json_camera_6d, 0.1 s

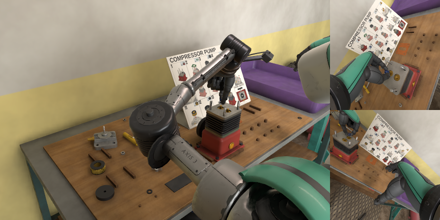R 489 -123 883, -1 89 46, -64 -36 68, 96, tips 15 -12 123, 21 106 124, 4 106 125, -13 107 122, -28 104 102. L 191 -37 900, -2 89 46, 7 46 -89, 1, tips 15 -36 124, 16 -59 125, 7 -45 63, -10 -43 56, -22 -42 51. Base. Camera 578, 1 -89 -46
{"right": {"position": [0.489, -0.123, 0.883], "rotation": [-0.766, 0.285, -0.576, -0.642, -0.359, 0.677], "gripper": 0.096, "thumb": [0.015, -0.012, 0.123], "index": [0.021, 0.106, 0.124], "middle": [0.004, 0.106, 0.125], "ring": [-0.013, 0.107, 0.122], "little": [-0.028, 0.104, 0.102]}, "left": {"position": [0.191, -0.037, 0.900], "rotation": [0.998, -0.013, 0.069, 0.068, 0.457, -0.887], "gripper": 0.001, "thumb": [0.015, -0.036, 0.124], "index": [0.016, -0.059, 0.125], "middle": [0.007, -0.045, 0.063], "ring": [-0.010, -0.043, 0.056], "little": [-0.022, -0.042, 0.051]}, "base": [0.000, 0.000, 0.000]}

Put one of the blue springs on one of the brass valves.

{"right": {"position": [0.489, -0.123, 0.883], "rotation": [-0.766, 0.285, -0.576, -0.642, -0.359, 0.677], "gripper": 0.096, "thumb": [0.015, -0.012, 0.123], "index": [0.021, 0.106, 0.124], "middle": [0.004, 0.107, 0.125], "ring": [-0.013, 0.107, 0.122], "little": [-0.028, 0.104, 0.102]}, "left": {"position": [0.191, -0.036, 0.901], "rotation": [0.997, -0.013, 0.070, 0.068, 0.457, -0.887], "gripper": 0.000, "thumb": [0.016, -0.045, 0.121], "index": [0.018, -0.048, 0.121], "middle": [0.007, -0.045, 0.063], "ring": [-0.010, -0.044, 0.056], "little": [-0.021, -0.041, 0.052]}, "base": [0.000, 0.000, 0.000]}
